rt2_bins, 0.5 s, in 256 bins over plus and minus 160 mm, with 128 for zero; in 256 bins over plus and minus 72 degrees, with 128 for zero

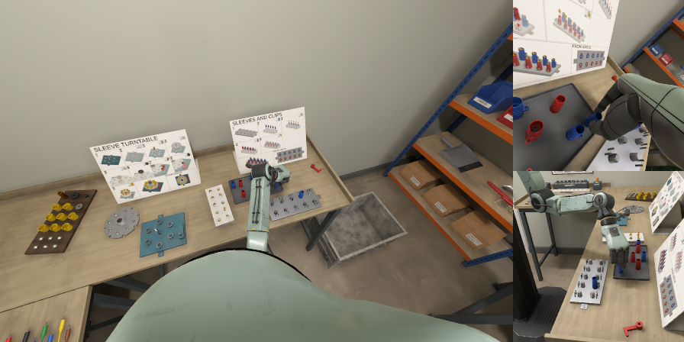R 615 -289 56, 2 -3 -100, 43 -90 4, 4, tips 19 39 149, 21 73 150, 8 52 86, -13 49 76. Base. Head -17 52. Camera 102 -22 884, 59 -18 -79, -29 -96 0

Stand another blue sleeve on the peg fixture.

0 119 134 191 135 135 154 255 128 129 127 128 128 128 128 128 123 128 129 124 128 128 128 128 128
